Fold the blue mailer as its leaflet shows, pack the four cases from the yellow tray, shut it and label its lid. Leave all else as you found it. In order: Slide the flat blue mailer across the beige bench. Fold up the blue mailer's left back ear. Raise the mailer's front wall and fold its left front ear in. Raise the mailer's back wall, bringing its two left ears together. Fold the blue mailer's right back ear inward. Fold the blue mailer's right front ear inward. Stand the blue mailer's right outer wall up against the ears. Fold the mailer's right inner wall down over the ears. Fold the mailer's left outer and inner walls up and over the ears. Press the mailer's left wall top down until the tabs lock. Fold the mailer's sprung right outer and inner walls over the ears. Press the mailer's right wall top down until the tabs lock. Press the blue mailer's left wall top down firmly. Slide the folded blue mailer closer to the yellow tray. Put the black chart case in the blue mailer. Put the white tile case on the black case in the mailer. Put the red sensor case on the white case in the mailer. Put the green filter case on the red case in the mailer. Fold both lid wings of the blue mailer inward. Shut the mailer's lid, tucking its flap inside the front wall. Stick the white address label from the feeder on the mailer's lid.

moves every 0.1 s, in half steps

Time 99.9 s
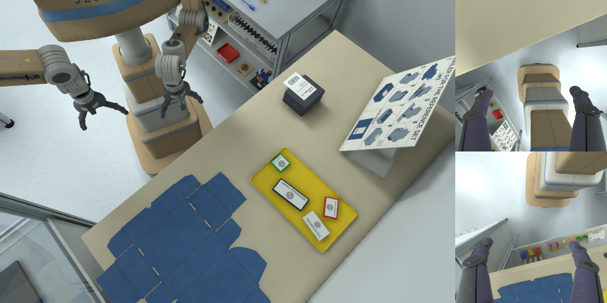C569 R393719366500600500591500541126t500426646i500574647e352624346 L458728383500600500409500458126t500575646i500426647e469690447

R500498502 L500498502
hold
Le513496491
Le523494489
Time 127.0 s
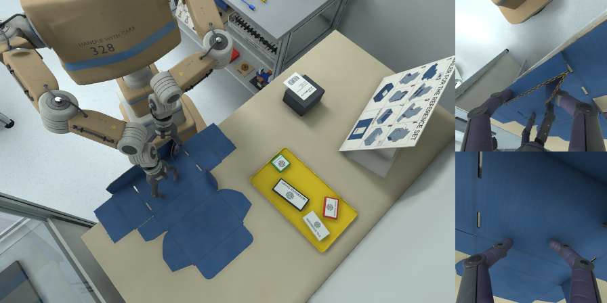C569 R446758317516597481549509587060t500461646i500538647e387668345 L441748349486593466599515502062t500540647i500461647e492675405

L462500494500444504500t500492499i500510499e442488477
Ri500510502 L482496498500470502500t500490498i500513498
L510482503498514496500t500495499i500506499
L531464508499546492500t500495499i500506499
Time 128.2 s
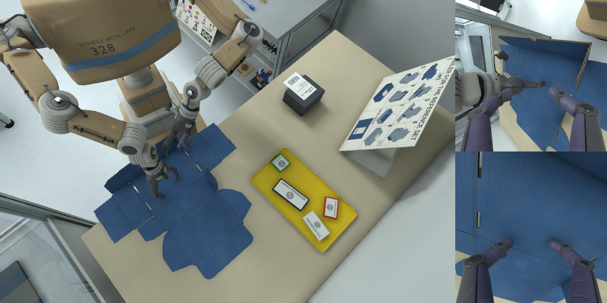C569 R446758317516597481549509587060t500461646i500538646e387668345 L453727343459576450545565561059t500538646i500462646e513680421

L538498470521436563500
L538502466525436563500
Ri500509502 L537506462529438562500
L537510458531440560500
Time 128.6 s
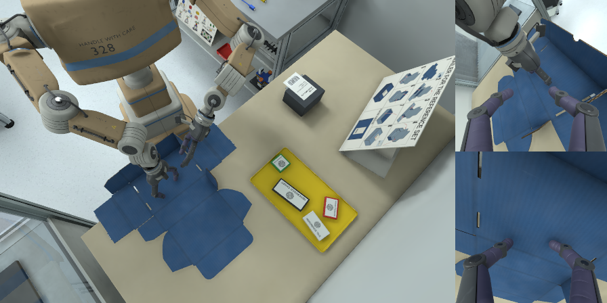C569 R446758317516597481549509587060t500461646i500538646e387668345 L463728334451564440471553580059t500538646i500462646e515690426

L537512456533438562500
L535512456533438562500
L535510458533440562500
L535510458533438562500
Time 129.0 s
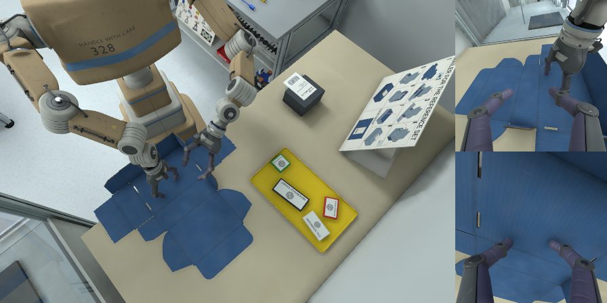C569 R446758317516597481549509587060t500461646i500538646e387668345 L471730325451557434426512566059t500538646i500462646e510695425

L535510458533438560500
L535514458535440561500
L535524456535440561500
L533538460532442556500e453504468
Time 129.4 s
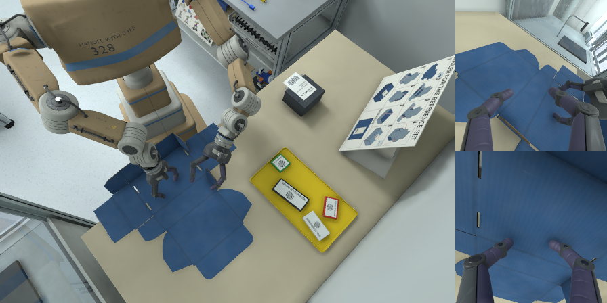C569 R446758317516597481549509587060t500461646i500538646e387668345 L480735315457553427412459523059t500538646i500462646e504697420

L519562476522460539500e451510474
L503584492510482517500e455498475
L498574498503490506500e467484472
L498532502
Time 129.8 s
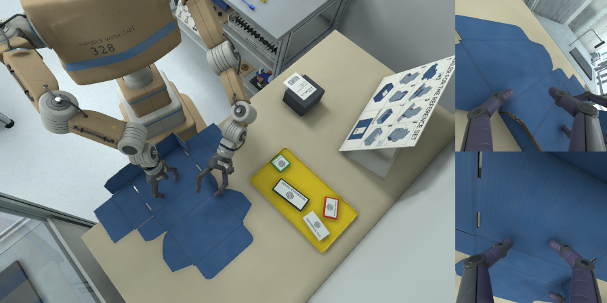C569 R446758317516597481549509587060t500461646i500538646e387668345 L483751311461553425420440500059t500538646i500462646e495697414

Ri500509503
hold
hold
hold
L493496509
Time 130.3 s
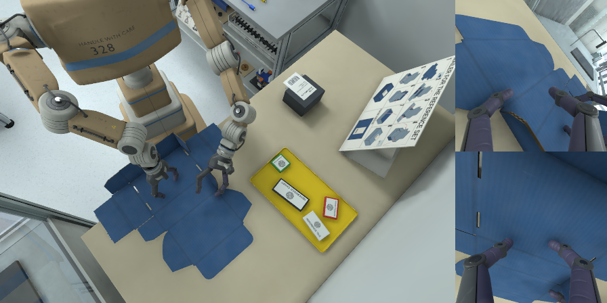C569 R446758317516597481549509587060t500461646i500538647e387668345 L483751311461553424419441500059t500538646i500462646e495697414

Ri500510502 L488494515
L488484519498502496500
L486470518497506494500
L483462526489512493500
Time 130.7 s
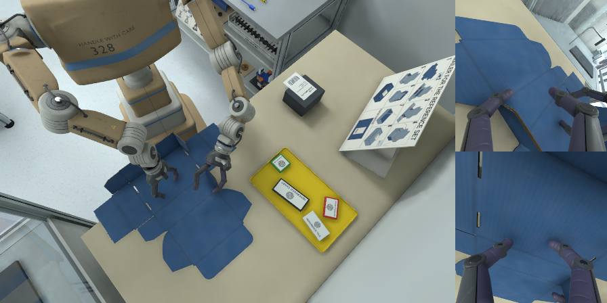C569 R446758317516597481549509587060t500461646i500538647e387668345 L481748314462553425418443502060t500538646i500462646e497704421

Ri500510501 L476462533481518492500
L469464543475522489500
L464468550473522489500i500503500
L461476556471524491500i500505500
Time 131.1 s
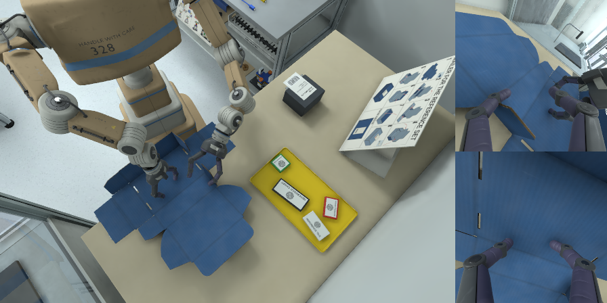C569 R445758317515597482549508587062t500461646i500540646e387668345 L475741323454544423415453523064t500538646i500457646e500712431

Ri500507502 L457482557469524492500i500507500
Ri500506502 L457494555466522494500i500508500
L457504555464518496500i500509500
Ri500505502 L459516554464516498500i500509500
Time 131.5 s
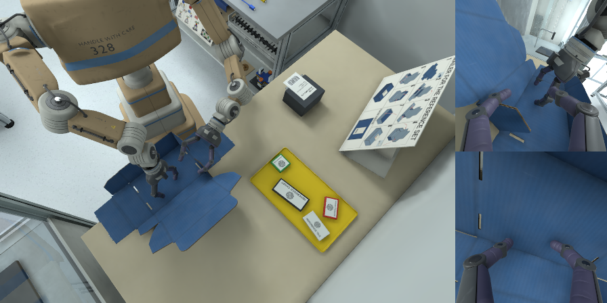C569 R445758317515597482548508587062t500461646i500540646e387668345 L467738334444527421418469547062t500538646i500459646e499720444

L462524548466512496500i500508500
L469528539472506495500i500506500
Ri500505503 L474528529478504497500
Ri500504503 L484520516488502501500
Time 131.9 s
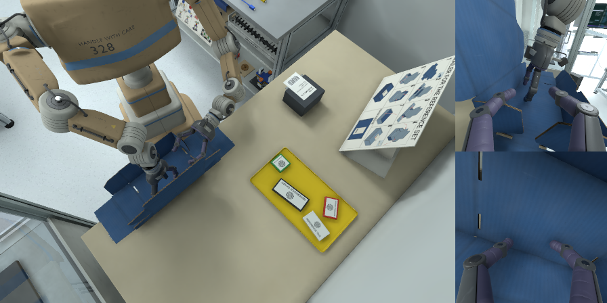C569 R445758318516597482548508587062t500461646i500540646e387668345 L460741343440512421420485558055t500538646i500467646e496725453

Li500500501
Ri500504502 Li500498501
Li500497500
Li500496500
Li500495500
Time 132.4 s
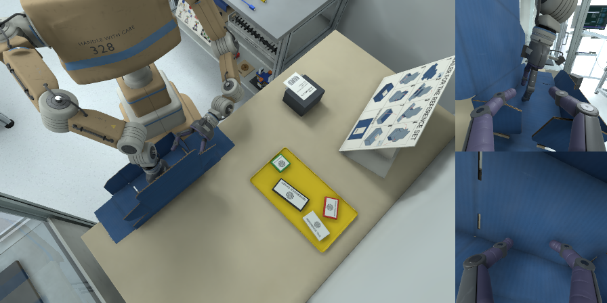C569 R445758318516597482548508587061t500461646i500539647e387668345 L459742343440510421420486559055t500538646i500466647e495726453

R489498495i500503502 L498508502502498500500t500495500i500505500
R480462486494502503500 L495510505498494498500
R461440469492500499500 L497510508496492496500t500495500
R435456450490494497500i500497499 L497508506t500495500i500505500
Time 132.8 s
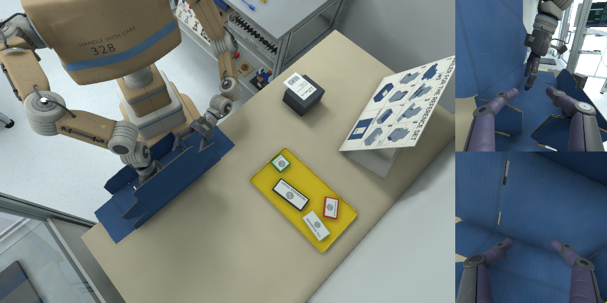C569 R442751314515597479549511587064t500461646i500542649e382663341 L459742344443510419418490556047t500534646i500470647e494727456

R417482434490492497500i500496498 L498508500500498500500t500495500i500506500
R414496429491492495500 L500508498500498500500t500495500
R416498428491492495500i500498499e419492468 L502508498498498498500t500495500i500506500
R420498426491492495500 L502508498t500495500i500506500
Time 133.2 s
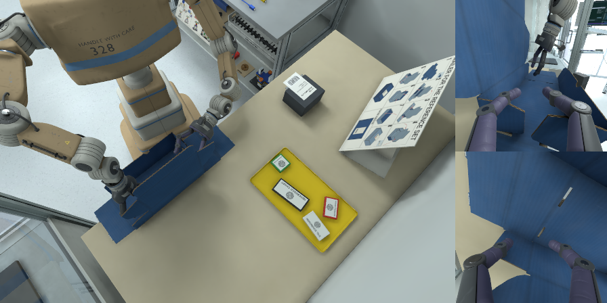C569 R422749296521594473543516589060t500461646i500538647e363660332 L460743343444510418417491555034t500527646i500476647e494727456

R451500424490492497500 L502510498498498500500t500495500i500506500
R504508418492494503500 L502510498498498500500t500495500i500506500
R534508436493496505500 L504510500498498498500t500495500i500507500
R526502469 L506510501496498498500t500495500i500507499
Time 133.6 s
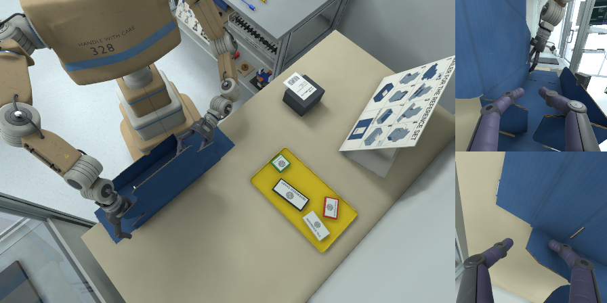C569 R422751280521593469538521590060t500461646i500538647e367663333 L461743342445510417417492555021t500520646i500482647e494727456

R509498495 L504508500496498498500t500495500i500507499
L500508500496498496500t500495500i500507499
L500510498496498496500t500495500
L502510498496498496500t500495500
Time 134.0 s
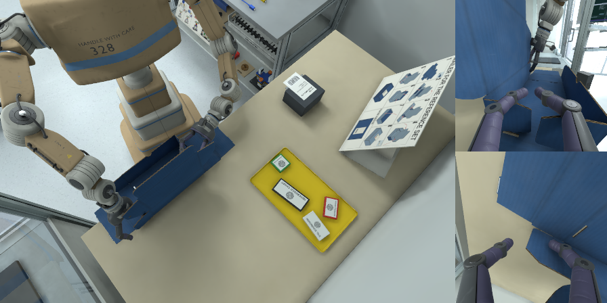C569 R423751280521593469539522590060t500461646i500538647e368664334 L462743342446509417416496554009t500513646i500488647e494727455

L502508500496498496500t500491496i500514494
L502508500496498496500t500482490i500528485
L500510500496498496500t500481490i500530483
L500510500496498496500t500487494i500521489
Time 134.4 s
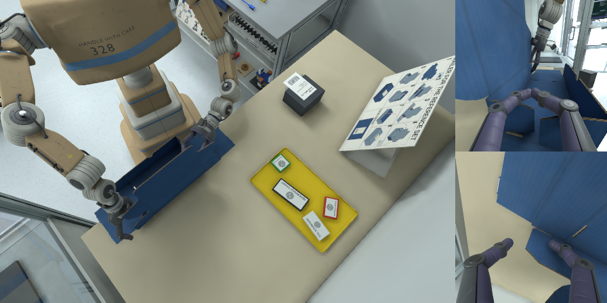C569 R423751280521593469539522590060t500461646i500538647e368664334 L462744341447509416416499554000t500506643i500496643e494727455

L502508500496498496500t500489495i500518491
Lt500491496i500515493
Lt500494497i500511495
Lt500496499i500508497
Lt500498499i500505498
Lt500499500i500502499
Lt500499500i500501500
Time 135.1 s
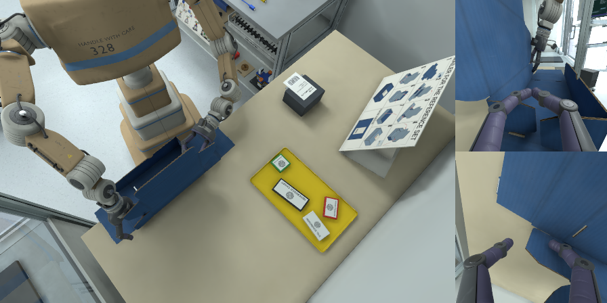C569 R423751280521593469539522590060t500461646i500538647e369664334 L463744341447508415415502553000t500508645i500494645e494727455

R497496506 Lt500500501i500499500
hold
Lt500501500i500499500
hold
Li500499501
R501498506 Lt500501500i500498501
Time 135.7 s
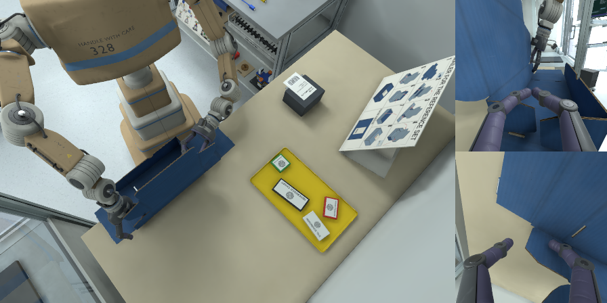C569 R423751280521593468539522590060t500461646i500538647e368664334 L462744341447508415415502553000t500508645i500493645e494727455

R527502531
R553504559500504498500
R540500551505526491500
R508492531514550480500
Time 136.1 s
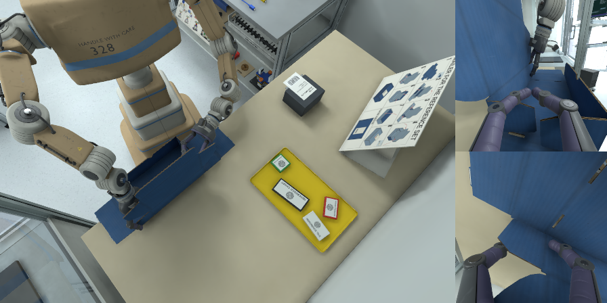C569 R431752289521592468547519586060t500461646i500538647e372665335 L463744341447508415415502553000t500509645i500493646e494727455

R487488523519568472500 L498510502
R485486524522580470500e469506488
R492484531521584472500e481508494
R502482538519582474500t500501500e494508497
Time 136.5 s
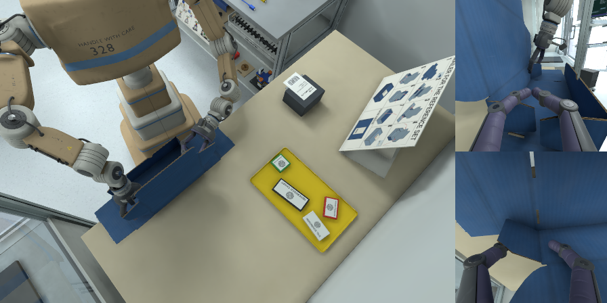C569 R429749294523592469588494547059t500461646i500537646e365666333 L462744341447508415415502553000t500509645i500493646e494727455

R514484548514566480500i500501500
R528484556512542487500
R543490559506504499500
R554496557501470512500
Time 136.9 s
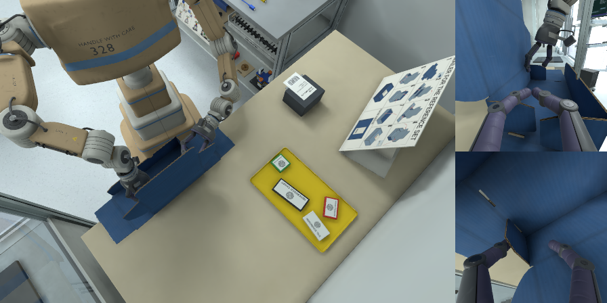C569 R435747305522593470597482518060t500461646i500538646e368667334 L462744341447508415415502553000t500509645i500493646e494727455

R557500543500448518500t500501499
R555500529498438518500
R543500515494442513500
R532502506491450511500
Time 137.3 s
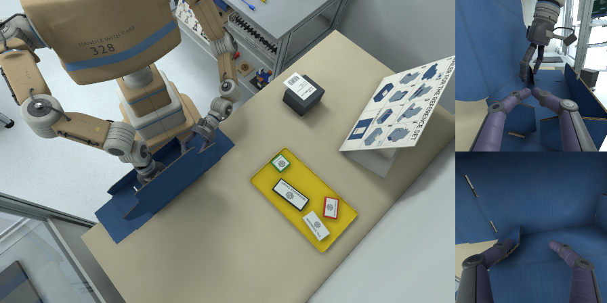C569 R445747312521595477585494552060t500461646i500538646e382665341 L462744341447508415415502553000t500509645i500493646e494727455

R516500500493470507500
R504498500498490502500
hold
R494494501t500501501
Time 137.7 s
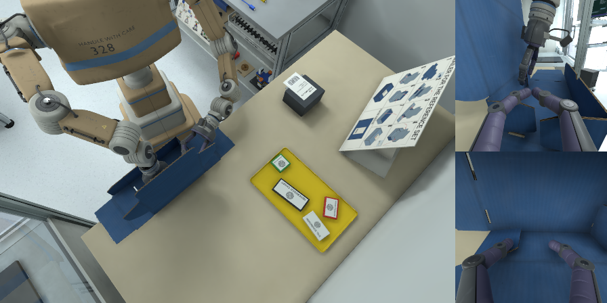C569 R449748312521595478574499567060t500461645i500538646e385665343 L462744341447508415415502553000t500509645i500493646e494727455

R477474505500508498500
R454452511501514494500
R418446509503518490500e403468448 Le499500494
R391452505505520491500
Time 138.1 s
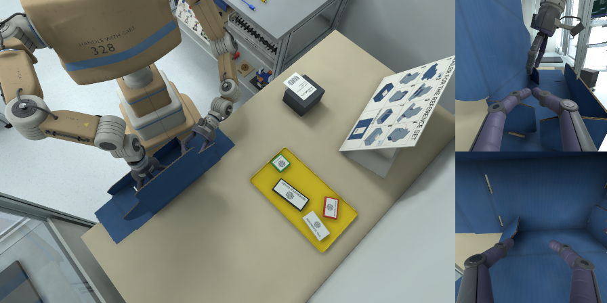C569 R442741314523594476578497562059t500462646i500538646e372660335 L463744341447508415415502553000t500509645i500493646e494727455

R376468512509526491500t500499500
R373480519513532493500e378488476 Le499500494
R374488525515534494500e387484489
R380490528515532494500e387488499 Le496500496
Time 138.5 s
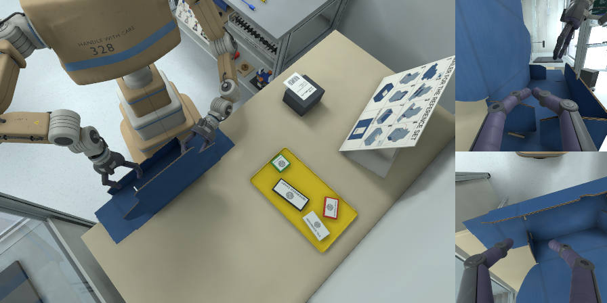C569 R412735317524594478590486541060t500462646i500538646e344656329 L462744341447508416415502553000t500509645i500493646e493727455

R421494521510522497500
R469500508
hold
R500498502
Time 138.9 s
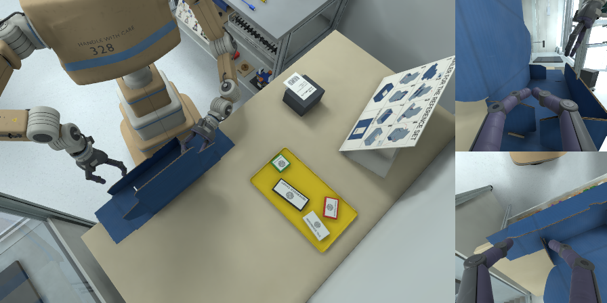C569 R402734319524595479593483531060t500461646i500538646e335656329 L462744341447509416415502553000t500509645i500492646e493727455

hold
R500520502
R502568500
R506580497500488502500
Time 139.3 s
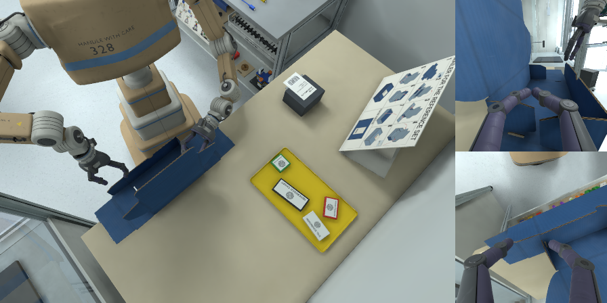C569 R402741319523595480594484531060t500461646i500538646e336660329 L462744341447508415415502553000t500509645i500493646e493727455

R509548491499466506500
R514514488497444508500
R522500488495432509500
R531498490491428507500e534488498
